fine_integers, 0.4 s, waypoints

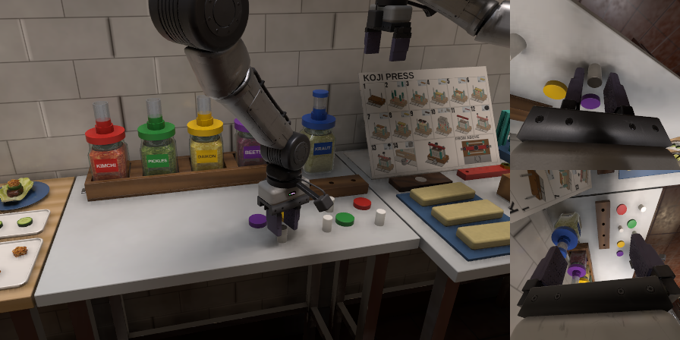R 160 -60 350, 0 1 -100, -98 17 1, 94. L 40 287 42, 0 0 -100, -9 100 0, 32. Base. Camera -560 677 515, 79 -43 -44, -47 -88 0
16025,-6050,34959,20196,-24059,-115,9400,4014,28652,4190,1354,-31372,16,3173,0,0,0

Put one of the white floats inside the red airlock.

16011,-6049,34954,20196,-24058,-120,9400,3943,28705,3973,1357,-31366,16,1674,-1,-9,0
